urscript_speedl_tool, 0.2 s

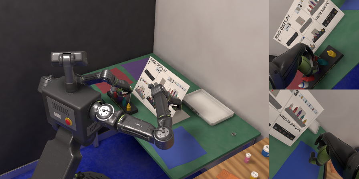R 229 1163 1371, 8 100 -5, 84 -4 53, 17, tips 17 25 106, 17 69 107, 6 43 74, -10 40 66, -21 40 59. L -57 1241 1627, 2 99 16, -95 7 -29, 8, tips 18 -30 106, 18 -63 107, 6 -44 64, -10 -41 58, -21 -41 53. Base. Camera 1347, 0 59 81, 100 -1 0

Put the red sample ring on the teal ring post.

speedl(in_tool([0.000, 0.000, 0.000, 0.00, 0.00, 0.00]), a=5) # right
rq_move(210) # right
set_thumb([0.000, 0.000, 0.000]) # right
set_index([0.000, 0.000, 0.000]) # right
set_middle([0.000, 0.000, 0.000]) # right
set_ring([0.000, 0.000, 0.000]) # right
set_little([0.000, 0.000, 0.000]) # right
speedl(in_tool([-0.001, -0.001, 0.006, 0.00, 0.00, 0.00]), a=5) # left
rq_move(242) # left
set_thumb([0.000, 0.000, 0.000]) # left
set_index([0.000, 0.000, 0.000]) # left
set_middle([0.000, 0.000, 0.000]) # left
set_ring([0.002, -0.008, -0.008]) # left
set_little([0.000, 0.000, 0.000]) # left
set_base([0.000, 0.000, 0.00])
